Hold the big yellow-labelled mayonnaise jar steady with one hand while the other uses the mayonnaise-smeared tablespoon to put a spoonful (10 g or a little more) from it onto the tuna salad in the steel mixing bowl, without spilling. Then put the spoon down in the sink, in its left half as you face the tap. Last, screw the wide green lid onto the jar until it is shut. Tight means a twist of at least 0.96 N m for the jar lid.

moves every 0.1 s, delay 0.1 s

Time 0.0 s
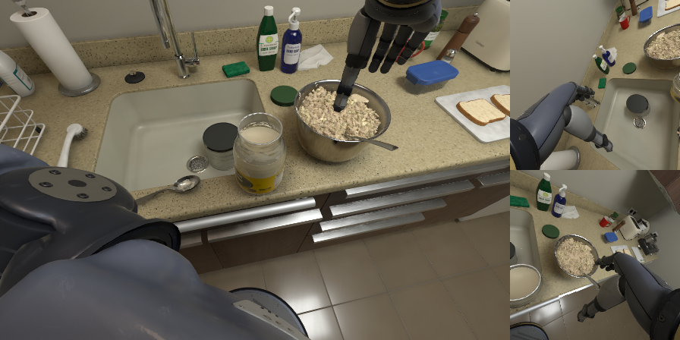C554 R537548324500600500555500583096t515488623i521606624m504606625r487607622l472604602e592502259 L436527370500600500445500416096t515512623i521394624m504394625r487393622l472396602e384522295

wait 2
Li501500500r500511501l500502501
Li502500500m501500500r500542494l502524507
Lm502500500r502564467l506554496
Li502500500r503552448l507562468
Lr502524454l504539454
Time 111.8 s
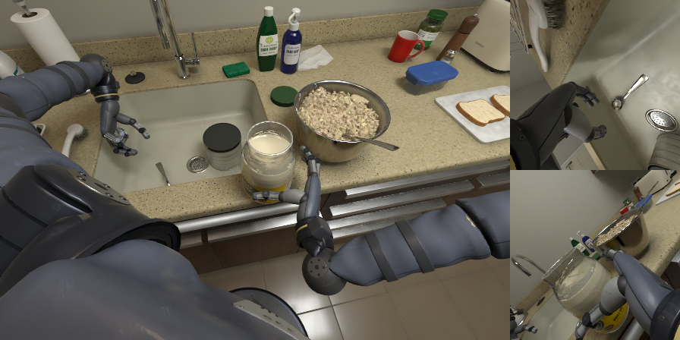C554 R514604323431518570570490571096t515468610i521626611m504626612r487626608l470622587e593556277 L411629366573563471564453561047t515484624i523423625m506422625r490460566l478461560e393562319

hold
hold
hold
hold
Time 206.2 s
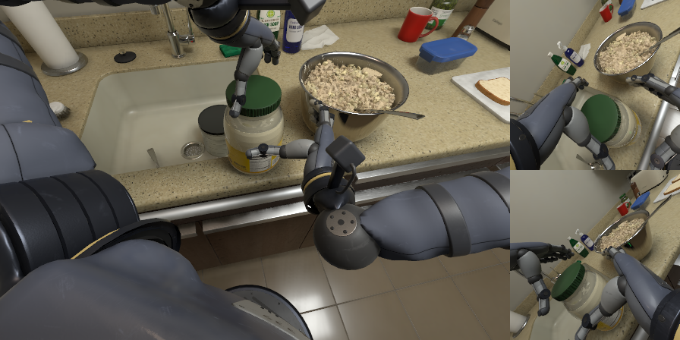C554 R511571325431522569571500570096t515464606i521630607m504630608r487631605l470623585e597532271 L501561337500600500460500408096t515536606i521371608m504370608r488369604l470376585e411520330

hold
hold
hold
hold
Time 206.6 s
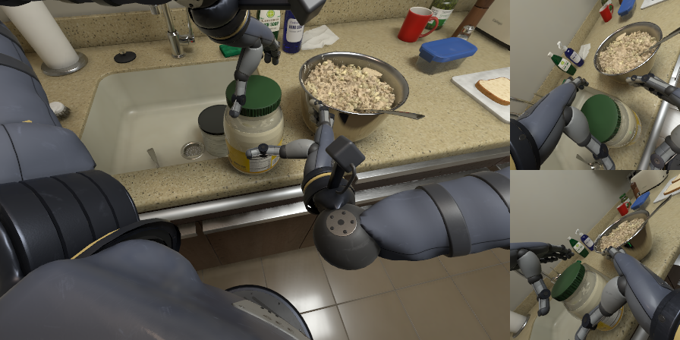C554 R511571325431522569571500570096t515464606i521630607m504630608r487631605l470623585e597532271 L501561337500600500460500408096t515536606i521371608m504370608r488369604l470376585e411520330

hold
hold
hold
hold
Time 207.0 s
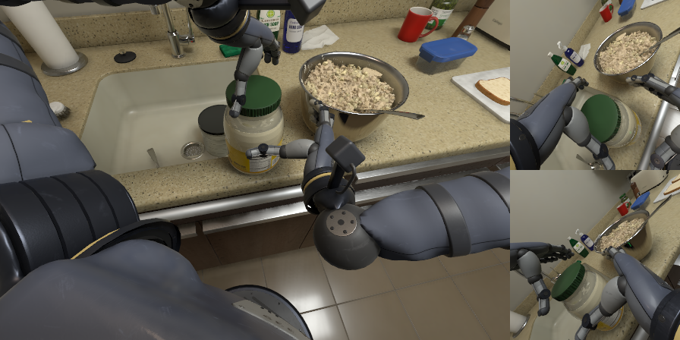C554 R511571325431522569571500570096t515464606i521630607m504630608r487631605l470623585e597532271 L501561337500600500460500408096t515536606i521371608m504370608r488369604l470376585e411520330

hold
hold
hold
hold
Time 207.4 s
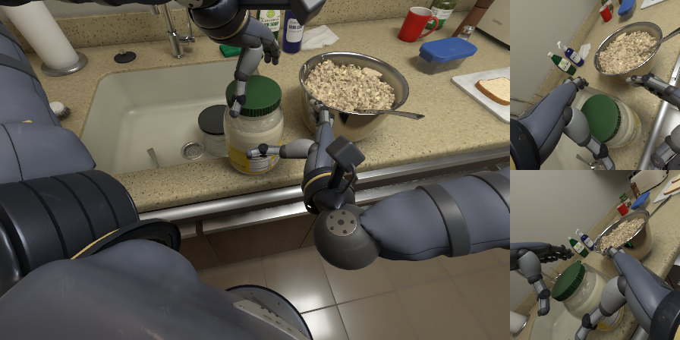C554 R512571325431522569571500570096t515464606i521630607m504630608r487631605l470623585e597532271 L501561337500600500460500408096t515536606i521371608m504370608r488369604l470376585e411520330

hold
hold
hold
hold
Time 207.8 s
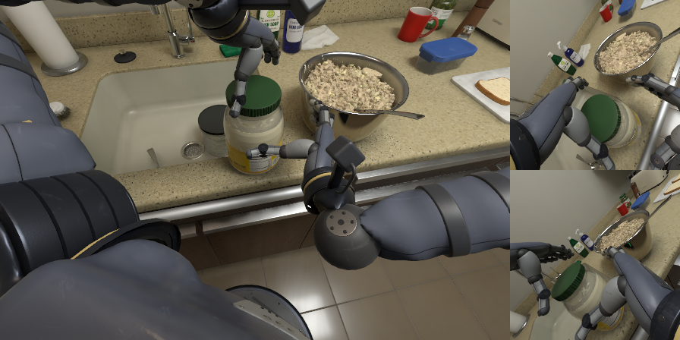C554 R512571325431522569571500570096t515464606i521630607m504630608r487631605l470623585e597532271 L501561337500600500460500408096t515536606i521371608m504370608r488369604l470376585e411520330

hold
hold
hold
hold
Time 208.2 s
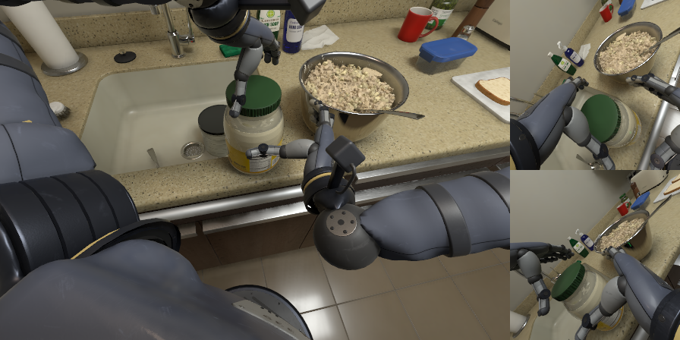C554 R512571325431522569571500570096t515464606i521630607m504630608r487631605l470623585e597532271 L501561337500600500460500408096t515536606i521371608m504370608r488369604l470376585e411520330

hold
hold
hold
hold
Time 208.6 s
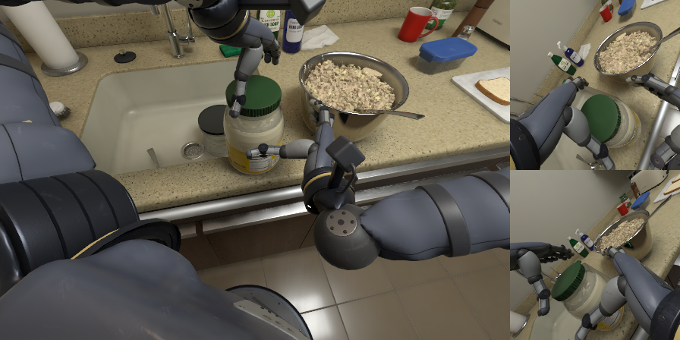C554 R512571325431522569571500570096t515464606i521630607m504630608r487631605l470623585e597532271 L501561337500600500460500408096t515536606i521371608m504370608r488369604l470376585e411520330

hold
hold
L500502500t500497503i500503503m500503503r500503503l501504504
L501504499t500490509i500512510m500512510r500512510l502511511
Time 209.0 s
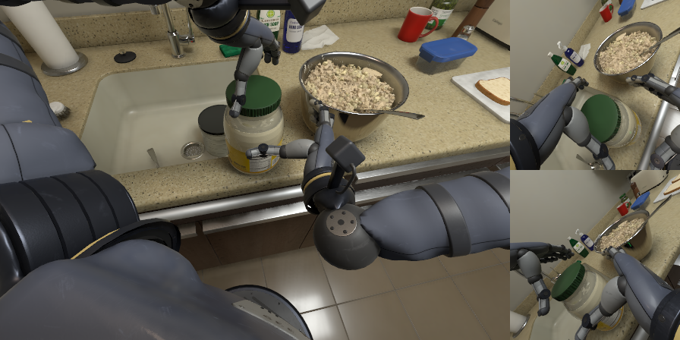C554 R512571325431522569571500570096t515464606i521630607m504630608r487631605l470623585e597532271 L501561337500600500460500408096t515536606i521371608m504370608r488369604l470376585e411520330

Lt500488510i500512510l502512511
Lt500490508i500514510m500512509r500512509l501512510
Lt500493505i500514509m500512508r500512508l500511508
Lt500495502i500514507m500512507r500512507l500513508
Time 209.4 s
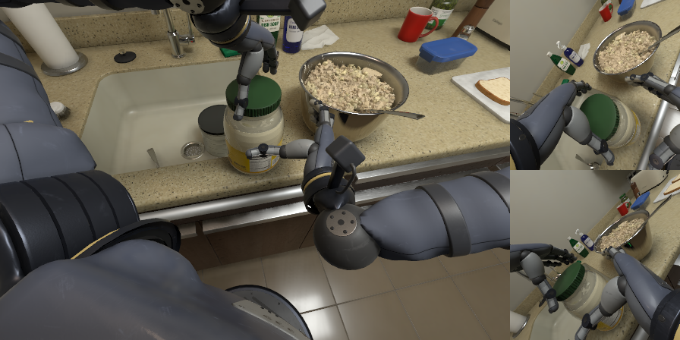C554 R512571325431522569571500570096t515464606i521630607m504630608r487631605l470623585e597532271 L501562337500600500460500408096t515526616i521383618m504381618r488381614l473391599e411520330

Lt500496502i500514505m500512505r500512505
Lt500495502i500512502m500512502r500512502l500506503
Lt500493504m500511501r500510501
Lt500492504i500501500m500506500
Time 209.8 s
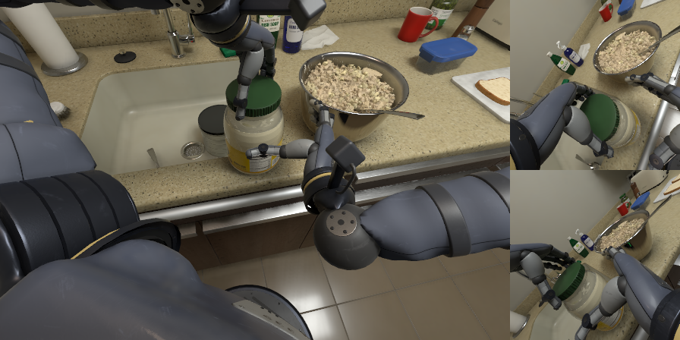C554 R512571325431522569571500570096t515464606i521630607m504630608r487631605l470623585e597532271 L501562337500600500460500408096t515519619i521399625m504396625r488396621l472404606e411520330

Lt500489504m499500500r500506500
Lt500488503m500499500
Lt500496501i500507501m500503500r500505500l500502501
Lt500482503i500517502m500511500
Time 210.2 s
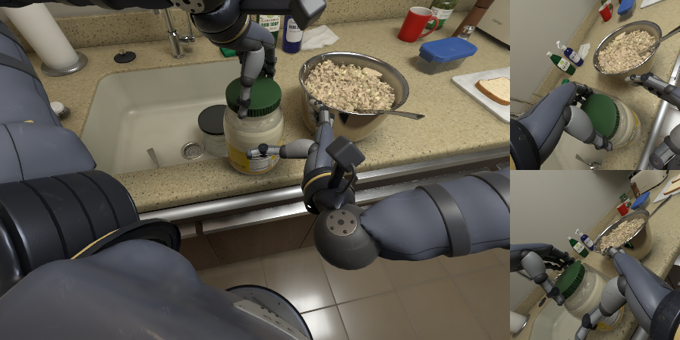C554 R512571325431522569571500570096t515464606i521630607m504630608r487631605l470623585e597532271 L501562337500600500460500408096t515510623i521399625m504399625r488404621l472404607e411520330

Lt501466503i500525502m500516500r500506501
Lt501459502i500526501r500506501
L499497499t501456503i499529500m500518500r500506501l500501501
L500495499t501455502l500504501
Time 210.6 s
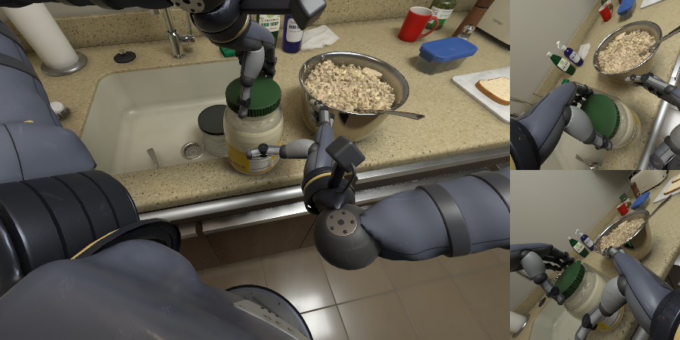C554 R511571325431522569571500570096t515464606i521630607m504630608r487631605l470623585e597532271 L501562337500600500460500408093t515510623i521402625m504401625r488406622l472406608e411520330

L500492499r500505500
L500490499i500528500
L500488499
L501487499501499500500
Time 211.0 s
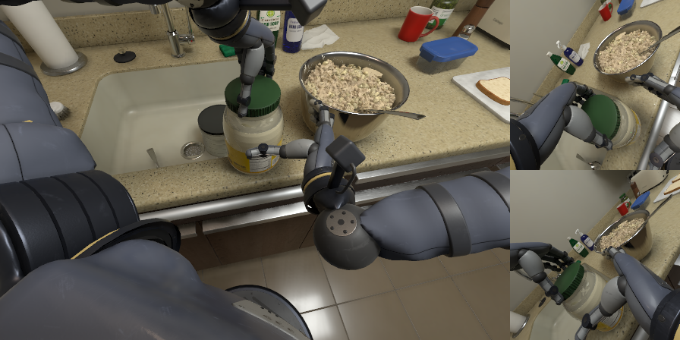C554 R511571325431522569571500570096t515464606i521630607m504630608r487631605l470623585e597531271 L501561337500600499460499408093t515510624i521403625m504402626r487406622l472410609e411519329

L501489498501495500500
L502486497501491500500
L503488495500487500500
L503492494500483500500t499455502r501505500
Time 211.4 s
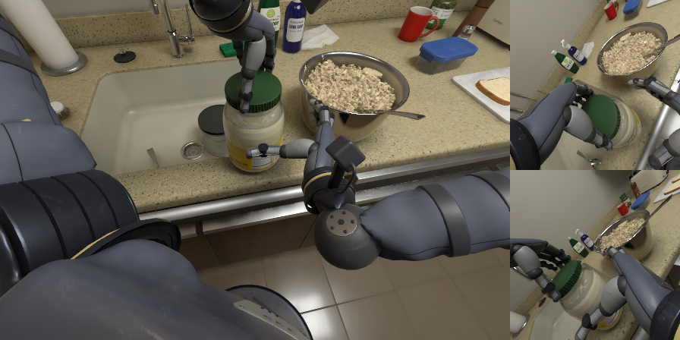C554 R512571325431522569571500570096t515464606i521630607m504630608r487631605l470623585e598531271 L501558337500600500467500406092t516510624i521403625m504402626r487407622l472410609e414517329

L504495492500482501500e522478501
L504495492501482501500e524477499
L504495491500482500500e524478498
L504495491500482500500e524480498
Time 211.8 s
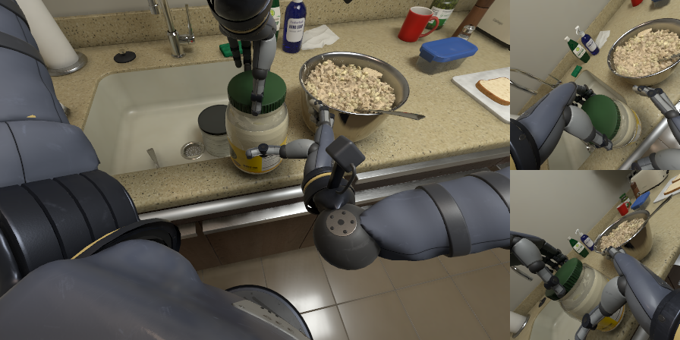C554 R512571325431522569571500570096t515464606i521630607m504630608r487631605l470623585e597531271 L503557334500600500492500400093t515510624i521403625m504402626r488407622l472410609e422508330

L504495492500482500500e524482497
L503495494500482501500e522484497
L502495495500482501500e520486496
L501495496500482500500e518487496
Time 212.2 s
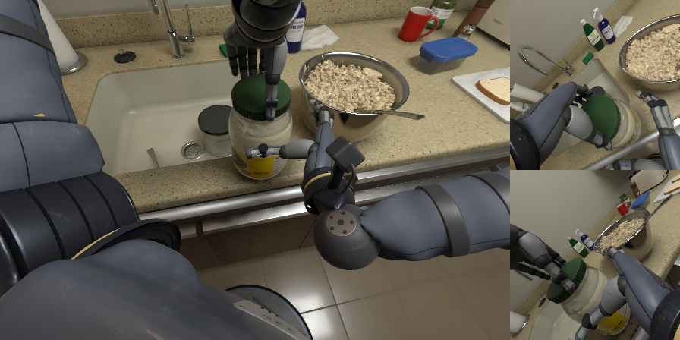C554 R511571325431522569571500570096t515464606i521630607m504630608r487631605l470623585e597532271 L504558332500600500519500402093t515511624i521403625m504402626r488407622l472410609e432501329

L500496497500482500500e516485492
L499497499500482500500e515483488
L499498499500485501500
L500498499500489500500
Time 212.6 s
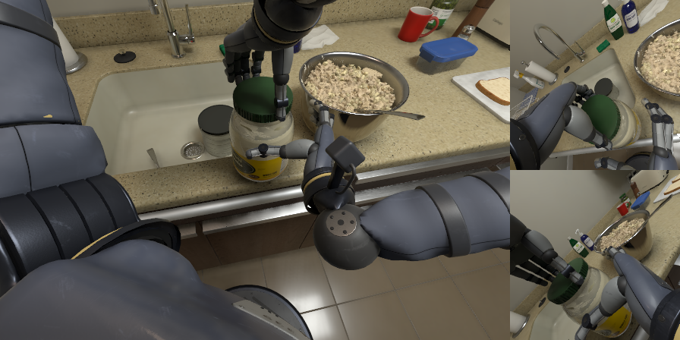C554 R512571325431522569571500570096t515464606i521630607m504630608r487631605l470623585e597532271 L505558331500600500545500410093t515510624i521403625m504402626r488407622l472410609e439495327

L500499499500494500500e506497499
L499500499
L499500498
L500499498
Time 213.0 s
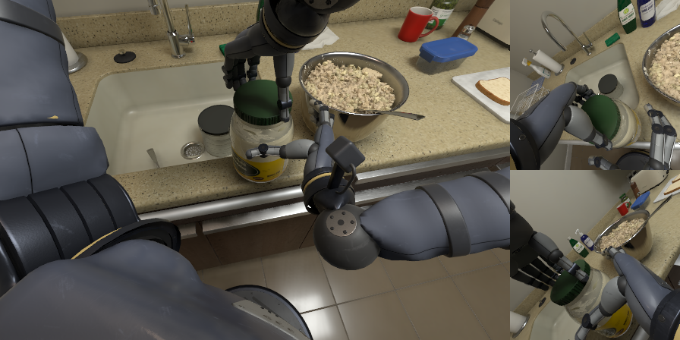C554 R511572325431522569571500570096t515464606i521630607m504630608r487631605l470623585e597532271 L505560331500600500554500416093t515510624i521403625m504402626r488407622l472410609e442494326

L500499499t498456502i499528499
L500499499
L500499499
L500498498
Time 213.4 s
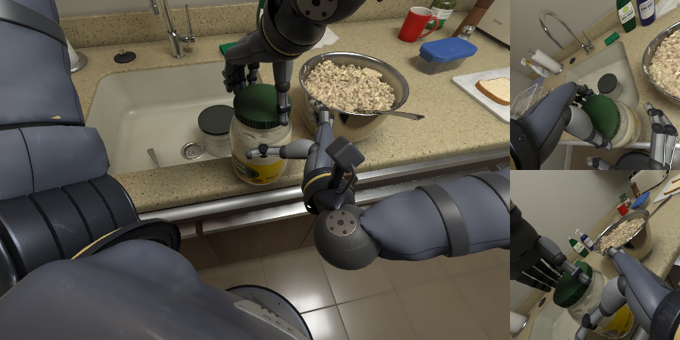C554 R511572325431522569571500570096t515464606i521630607m504630608r487631605l470623585e597532271 L504562331500600500554500416093t514511623i521404625m504402626r488407622l472410609e443494327

hold
hold
hold
hold
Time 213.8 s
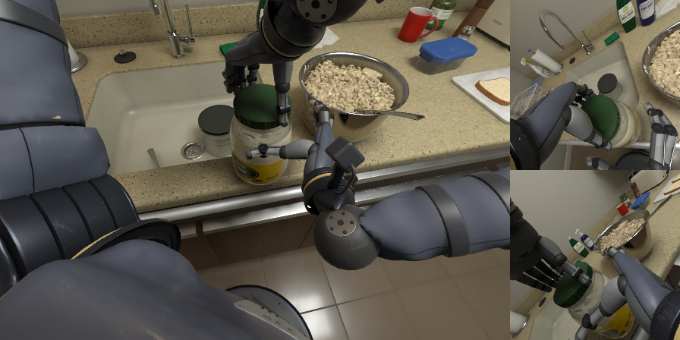C554 R512572325431522569571500570096t515464606i521630607m504630608r487631605l470623585e597532271 L505562331500600500554500416093t514511623i521403625m504402626r488407622l472410609e443495327

L500495499
Lt500456503m501517499
hold
hold
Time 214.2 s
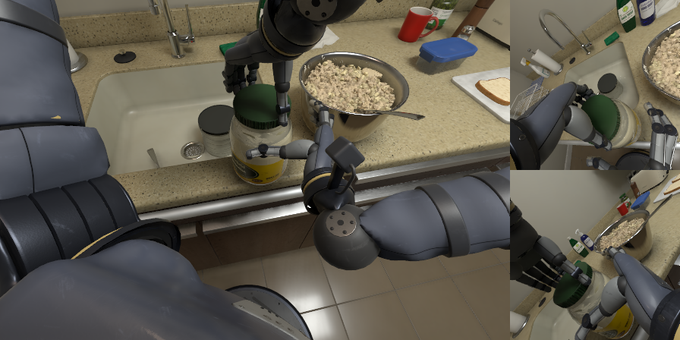C554 R511572325431522569571500570096t515464606i521630607m504630608r487631605l470623585e597532271 L504562331500600500554500416093t514511623i521404625m504402626r488407622l472410609e443495327

hold
L500495499
hold
Lt501455503i498526500m500516499
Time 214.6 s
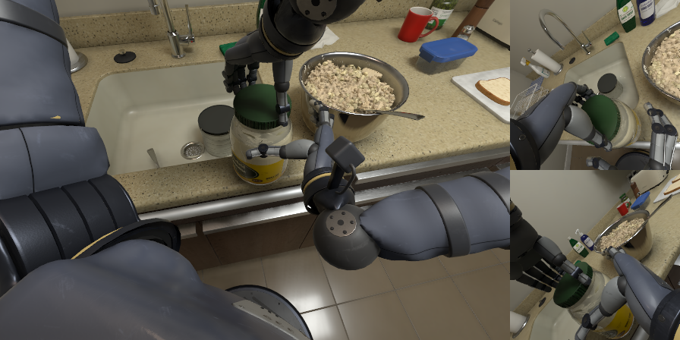C554 R511572325431522569571500570096t515464606i521630607m504630608r487631605l470623585e597532271 L504562331500600500554500416093t514511623i521404625m505403626r488407622l472410609e442495327

Lt501458503i498525500m500515499l501501501
L500500498t500480504i499512501m500507500r500502500l500500501
Lt500501500i501500500m501500500r500499500
Lt500502499i501499500m500499500r500498500l500498499
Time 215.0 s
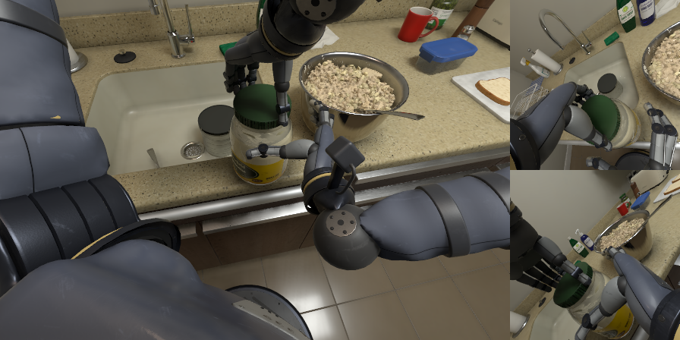C554 R512572325431522569571500570096t515464606i521630607m504630608r487631605l470623585e597532271 L504562331500600500554500416093t514511623i521403625m504402626r488407622l472410609e443495327

Lt500503499i500498500m500498500r500497500l500496498
Lt499503498i500497500m500497500r500496500l500494498
Lt500507496i500489498m500490498r500490499l499487495
Lt500512493i500479490m500481491r500480494l499476486
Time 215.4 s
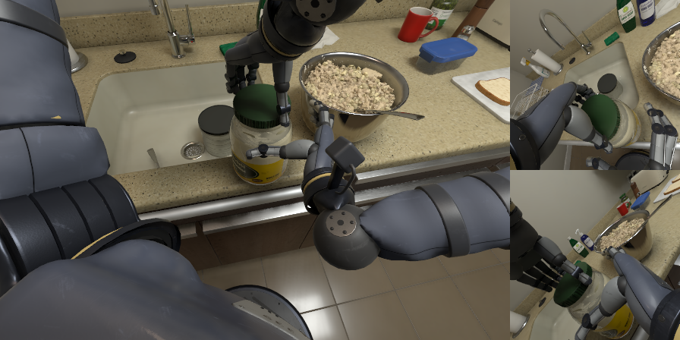C554 R512572325431522569571500570096t515464606i521630607m504630608r487631605l470623585e597532271 L504562331500600500554500416096t514514622i521399624m505398626r487403622l473410609e443495327

L500500499i500483491m499483492r500482493
Lt500504497i500492494m499491494r500488494l500486490
Lt501500499i500500499m499499499r500495497
Ll499495496
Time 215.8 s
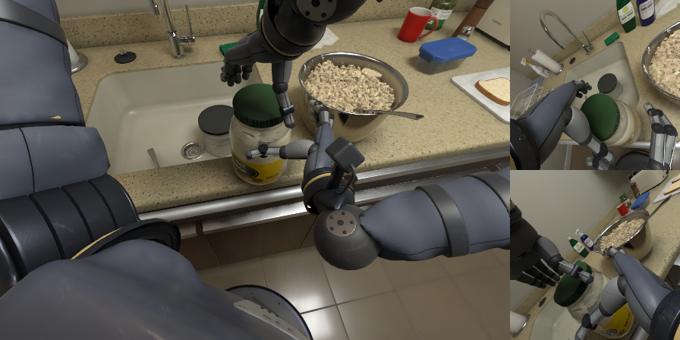C554 R511572325431522569571500570096t515464606i521630607m504630608r487631605l470623585e597532271 L504562331500600500554500416096t514526616i522380616m504380618r487383615l473390598e443495328

Ll499497497
Ll499497497
Ll499497498
hold
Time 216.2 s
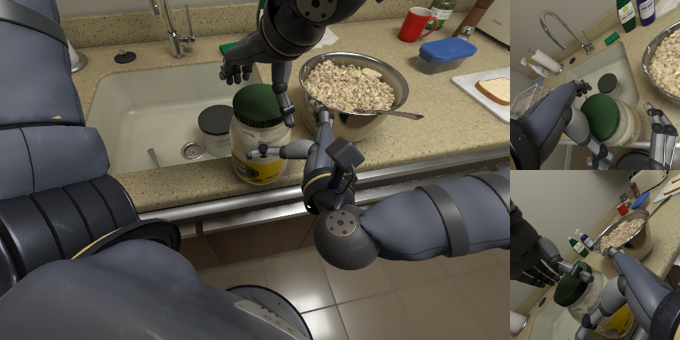C554 R511572325431522569571500570096t515464606i521630607m504630608r487631605l470623585e597532271 L504562331500600500554500416096t515524616i521382616m504382618r487382614l473388597e443495328

hold
hold
hold
hold
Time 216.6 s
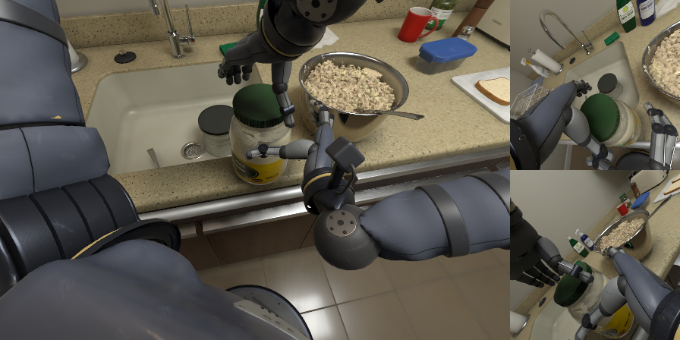C554 R512571325431522569571500570096t515464606i521630607m504630608r487631605l470623585e597532271 L504562331500600500554500416096t515524616i521382616m504382618r487382614l472385594e443495328

hold
hold
hold
hold
